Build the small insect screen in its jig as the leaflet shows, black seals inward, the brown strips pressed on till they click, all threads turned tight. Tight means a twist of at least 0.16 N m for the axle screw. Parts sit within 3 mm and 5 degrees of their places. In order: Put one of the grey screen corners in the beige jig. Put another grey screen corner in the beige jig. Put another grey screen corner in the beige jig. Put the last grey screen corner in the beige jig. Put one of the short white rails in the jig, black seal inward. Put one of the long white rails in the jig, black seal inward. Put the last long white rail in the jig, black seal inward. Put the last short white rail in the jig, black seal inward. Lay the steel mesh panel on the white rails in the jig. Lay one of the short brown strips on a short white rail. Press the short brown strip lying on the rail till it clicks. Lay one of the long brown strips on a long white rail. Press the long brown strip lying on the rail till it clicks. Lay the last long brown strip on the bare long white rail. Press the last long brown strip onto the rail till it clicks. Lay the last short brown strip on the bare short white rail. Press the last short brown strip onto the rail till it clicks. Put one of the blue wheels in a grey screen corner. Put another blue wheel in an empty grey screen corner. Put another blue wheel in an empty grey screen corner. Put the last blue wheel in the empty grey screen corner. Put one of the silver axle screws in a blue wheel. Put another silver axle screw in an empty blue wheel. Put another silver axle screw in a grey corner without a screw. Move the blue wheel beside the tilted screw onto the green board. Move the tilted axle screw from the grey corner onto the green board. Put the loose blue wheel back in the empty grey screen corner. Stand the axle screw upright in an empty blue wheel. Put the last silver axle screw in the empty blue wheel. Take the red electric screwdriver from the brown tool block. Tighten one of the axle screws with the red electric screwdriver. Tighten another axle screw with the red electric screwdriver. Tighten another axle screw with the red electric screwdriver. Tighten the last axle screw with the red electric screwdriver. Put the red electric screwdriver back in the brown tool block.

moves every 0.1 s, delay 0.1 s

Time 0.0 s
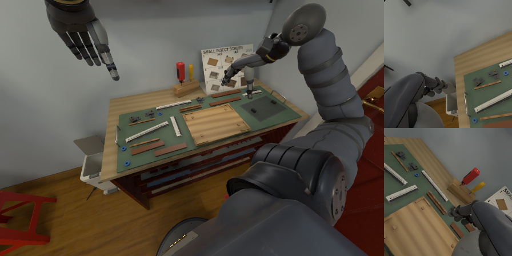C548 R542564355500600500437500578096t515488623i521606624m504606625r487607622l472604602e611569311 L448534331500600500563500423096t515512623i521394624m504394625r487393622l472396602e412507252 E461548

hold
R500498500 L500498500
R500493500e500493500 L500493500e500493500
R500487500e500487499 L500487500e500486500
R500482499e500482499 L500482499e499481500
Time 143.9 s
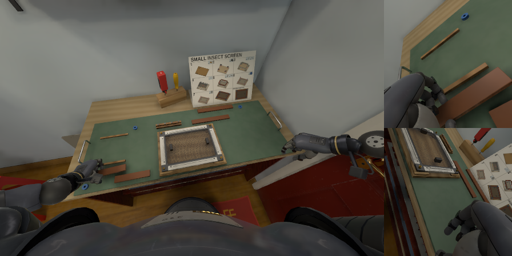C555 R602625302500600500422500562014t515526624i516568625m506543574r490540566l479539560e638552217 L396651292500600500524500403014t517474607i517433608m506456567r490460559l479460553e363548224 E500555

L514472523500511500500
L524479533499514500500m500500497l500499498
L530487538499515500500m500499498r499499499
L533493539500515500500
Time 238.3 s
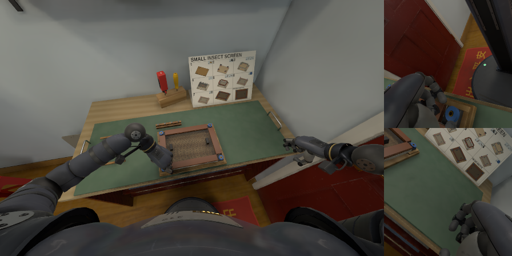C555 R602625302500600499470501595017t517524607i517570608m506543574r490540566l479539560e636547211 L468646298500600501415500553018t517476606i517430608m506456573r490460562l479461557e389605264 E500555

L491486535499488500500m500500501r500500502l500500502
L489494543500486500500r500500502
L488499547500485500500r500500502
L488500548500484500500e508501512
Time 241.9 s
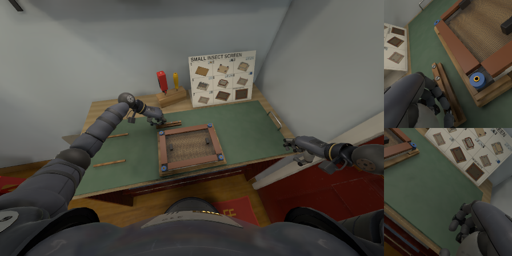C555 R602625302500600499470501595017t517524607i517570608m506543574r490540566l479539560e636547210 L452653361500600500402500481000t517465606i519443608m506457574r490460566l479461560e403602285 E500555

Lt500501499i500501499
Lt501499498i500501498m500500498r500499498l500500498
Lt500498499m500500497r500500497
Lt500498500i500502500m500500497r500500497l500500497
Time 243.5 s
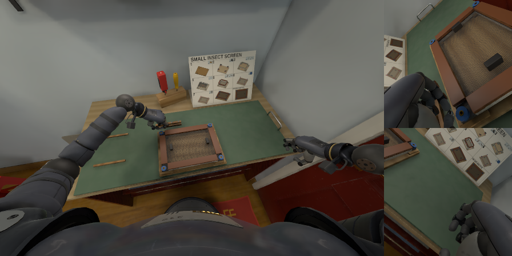C555 R602625302500600499470501595017t517524607i517570608m506543574r490540566l479539560e636547211 L459644347499600500402500481000t517466607i519445608m507456568r490459561l479460555e397604278 E500555

hold
hold
L500503498
L500505496
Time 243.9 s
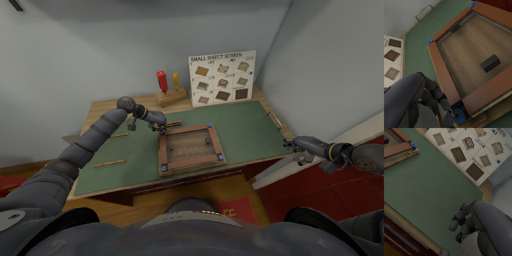C555 R602625302500600499470501595017t517524607i517570608m506543574r490540566l479539560e636547210 L459645346500600500402500481000t517466607i519445608m507456568r490459561l479460555e397604276 E500555

L500505497
L500503499
L501503500
L501502501
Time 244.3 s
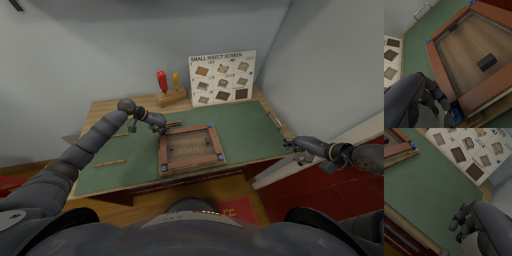C555 R602625302500600499470501595017t517524607i517570608m506543574r490540566l479539560e636547210 L459647345500600500402500481000t517466607i519445608m507456568r490459561l479460555e397605275 E500555

L501501501
hold
L499501500
hold
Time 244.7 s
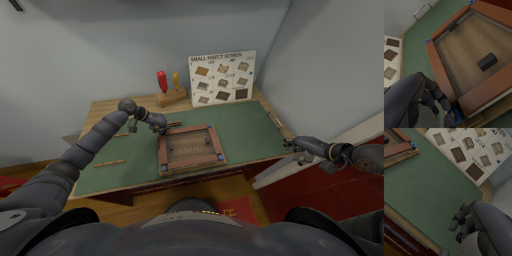C555 R602625302500600499470501595017t517524607i517570608m506543574r490540566l479539560e636547210 L459647345500600500402500481000t517466607i519445608m507456568r490459561l479460555e397605276 E500555

hold
L500501500
hold
hold
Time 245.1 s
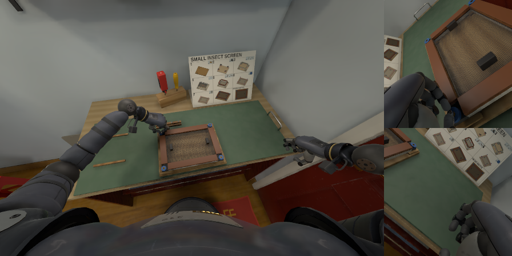C555 R602625302500600499470501595017t517524607i517570608m506543574r490540566l479539560e636547210 L459648345500600500402500481000t517466607i519445608m507456568r490459561l479460555e397605275 E500555

hold
Lt500499499i500501499
Lt501500500i500501500
Lt500502500i500498500
Lt500503500i500497500
Lt500505500i499493500m500500501r500500501
Lt500503500i499493500m500500502r500500502l500500502
Lt500501500m500501503
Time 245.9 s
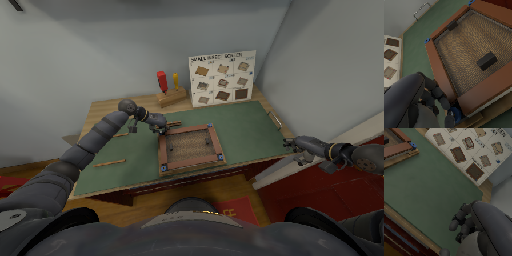C555 R602625302500600499470501595017t517524607i517570608m506543574r490540566l479539560e636547210 L459648345500600500402500481007t518470606i518440608m507456569r490459562l479460556e397605275 E500555

Lt500499500m500501503r500500502
L500495502m500500503r500500502l500500502
L501486505m500499503
L502484516r500500502l500501501
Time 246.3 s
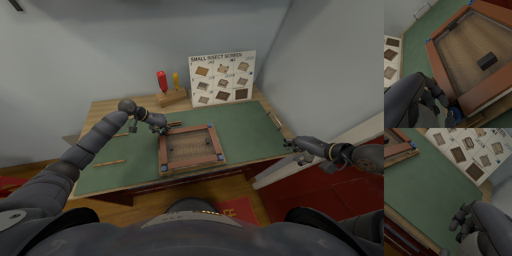C555 R602625302500600499470501595017t517524607i517570608m506543574r490540566l479539560e636547210 L459646346500600500402500481008t518470607i518437608m507457573r490459564l479460558e397604277 E500555

L504491533l500501501
L506503539
L506515533
L503517521
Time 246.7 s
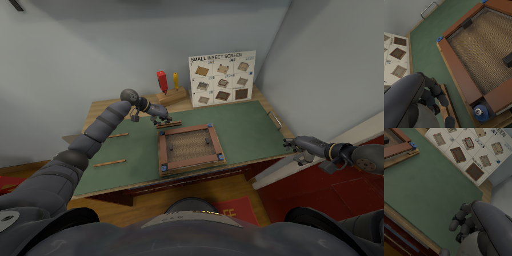C555 R602625302500600499470501595017t517524607i517570608m506543574r490540566l479539560e636547210 L461645359500600500402500481008t518470606i518437608m507456574r491459566l479461559e406602287 E500555

L500509508
hold
hold
hold
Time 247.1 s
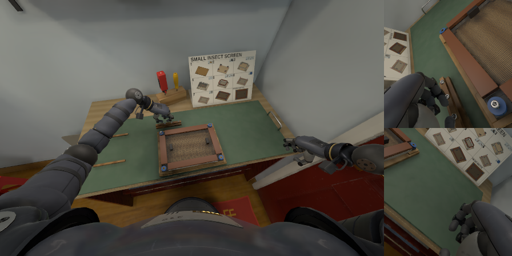C555 R602625302500600499470501595017t517524607i517570608m506543574r490540566l479539560e636547211 L462648363500600500402500481008t518470606i518437608m507456574r491459566l479461559e408602289 E500555

L500505501t500502500i500498500
L499510502
L499511501
L499508500
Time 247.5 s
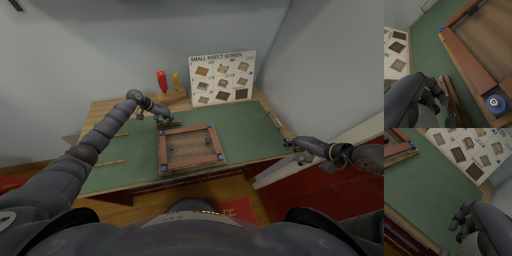C555 R602625302500600499470501595017t517524607i517570608m506543574r490540566l479539560e636547210 L461651363500600500402500481011t518471606i518435608m507456574r491459566l479461559e409603289 E500555

L500504500
L500501500
hold
Li500500499
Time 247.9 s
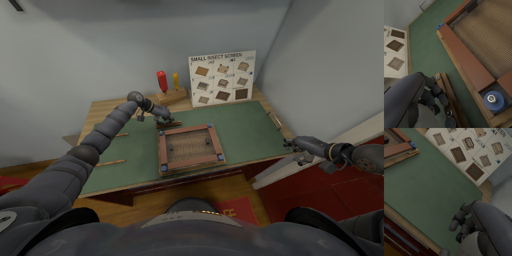C555 R602625302500600499470501595017t517524607i517570608m506543574r490540566l479539560e636547211 L461652363500600500402500481011t518471606i518435608m507456574r491459566l479461559e409603289 E500555

Lt500496500i500505500
Lt500495500
Li501505500
Li501505500
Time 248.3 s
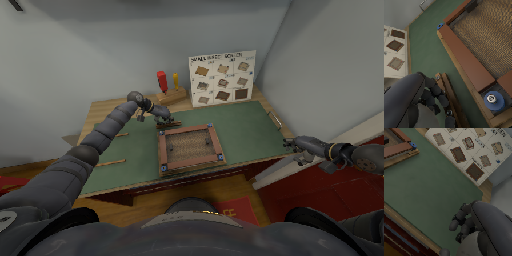C555 R602625302500600499470501595017t517524607i517570608m506543574r490540566l479539560e636547210 L461652363500600500402500481005t518468607i518439608m507456574r491459566l479461559e409603289 E500555

Lt500498500i501505500
Li500505500
Lt500497500i500505500
Lt500501499i500501499
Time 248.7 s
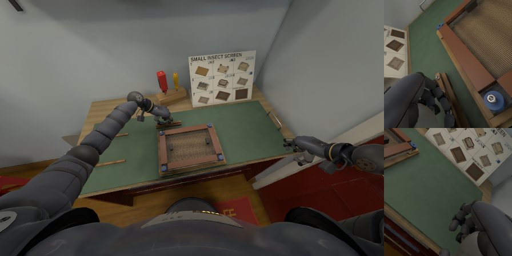C555 R602625302500600499470501595017t517524607i517570608m506543574r490540566l479539560e636547210 L461652363500600500402500481000t518466607i519444608m507456574r491459566l479461559e409603289 E500555

Lt500499498i500502498m500500498r500500498l500500499
Lm500500497r499500497l500500497
L500500500t500498499i500503499m500500497
L500496500m500500497r500500497l501500497
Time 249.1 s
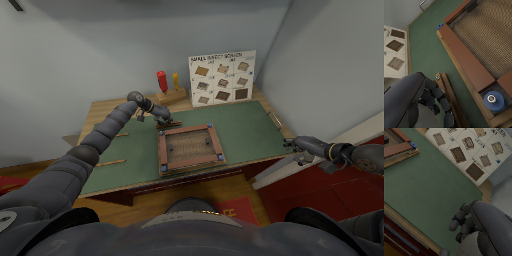C555 R602625302500600499470501595017t517524607i517570608m506543574r490540566l479539560e636547210 L461652363500600500402500481000t517466606i519445608m507456573r490459564l478461558e409603289 E500555

L500491500m500500497l501499498
L501486499
L504483497r500499499
L513482491
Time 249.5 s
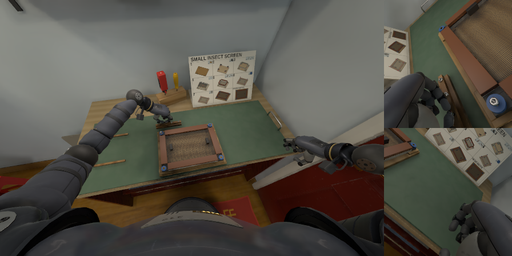C555 R602625302500600499470501595017t517524607i517570608m506543574r490540566l479539560e636547210 L462648363500600500402500481000t517466606i519445608m507456569r490459561l479460555e408602289 E500555

L523484484
L533490477
L540496472
L543499470500500499500
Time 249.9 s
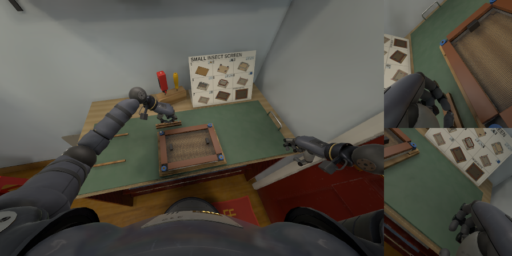C555 R602625302500600499470501595017t517524607i517570608m506543574r490540566l479539560e636547210 L473642355499600500402499481000t517466606i519445608m507456569r490459561l479460555e408604287 E500555

L543500470
L543500470
L544500470
L543500470
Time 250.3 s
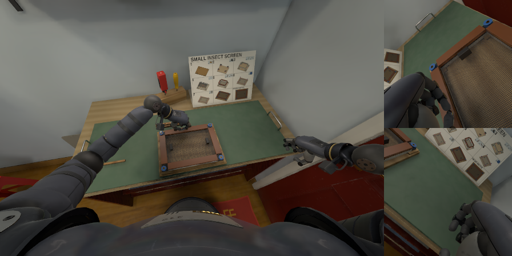C555 R602625302500600499470501595017t517524607i517570608m506543574r490540566l479539560e636547210 L492642342500600500402500481000t517466606i519445608m507456569r490459561l479460555e414610285 E500555

L543500470
L543500470
L543500469
L542500470
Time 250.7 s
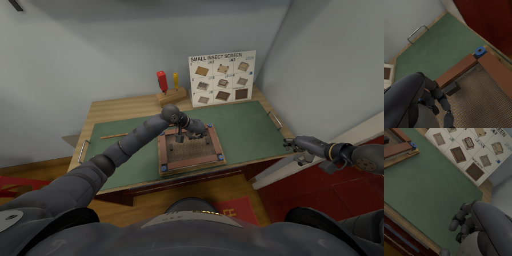C555 R602625302500600499470501595017t517524607i517570608m506543574r490540566l479539560e636547210 L512642328500600500402500481000t517466606i519445608m507456569r490459561l479460555e425615284 E500555

L542499471
L541499472
L537501474
L528505480
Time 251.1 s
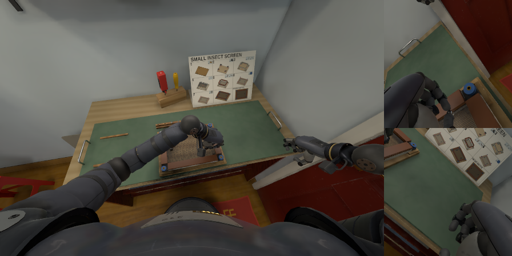C555 R602625302500600499470501595017t517524607i517570608m506543574r490540566l479539560e636547210 L530642316500600500402500481000t517466606i519445608m507456569r490459561l479460555e438618283 E500555

L518508486
L508506493500500500500
hold
hold
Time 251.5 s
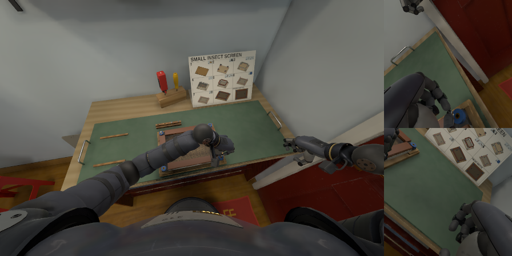C555 R602625302500600499470501595017t517524607i517570608m506543574r490540566l479539560e636547210 L537645311500600500402500481000t517466606i519445608m507456569r490459561l479460555e442620281 E500555

hold
hold
L500500501
hold
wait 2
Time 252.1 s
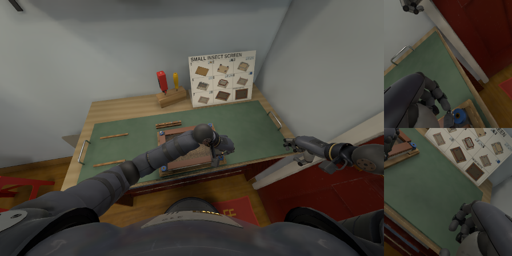C555 R602625302500600499470501595017t517524607i517570608m506543574r490540566l479539560e636547210 L537645311500600500402500481000t517466606i519445608m507456569r490459561l479460555e442620281 E500555

L499502498
L498505496
L499505496
L500503498
L500502500
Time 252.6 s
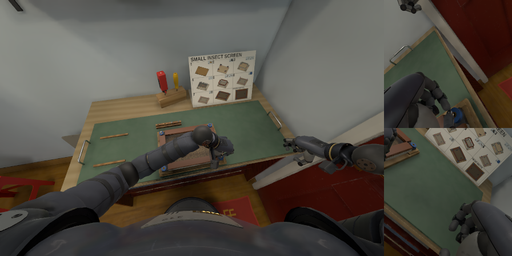C555 R602625302500600499470501595017t517524607i517570608m506543574r490540566l479539560e636547211 L537646310500600500402500481000t517466606i519445608m507456569r490459561l479460555e441620280 E500555

L500503501
L501502501
hold
L499500500
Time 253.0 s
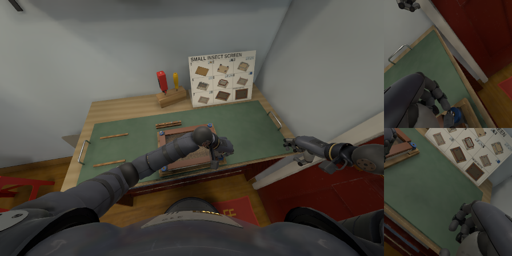C555 R602625302500600499470501595017t517524607i517570608m506543574r490540566l479539560e636547210 L537647310500600500402500481000t517466606i519445608m507456569r490459561l479460555e442620280 E500555

hold
hold
L500501500
hold
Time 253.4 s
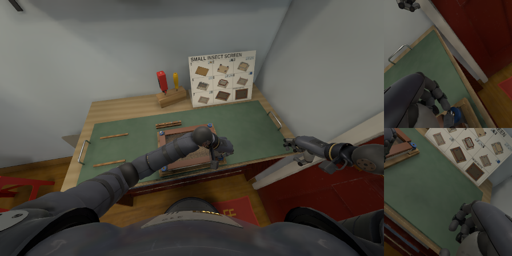C555 R602625302500600499470501595017t517524607i517570608m506543574r490540566l479539560e636547210 L536647310500600500402500481000t517466606i519445608m507456569r490459561l479460555e441620280 E500555

hold
hold
Rt500501500i500499500 Lt500499500i500502499
Rt500503499i500497499m500500499r500500499l500501499 Lt500501500i500501500
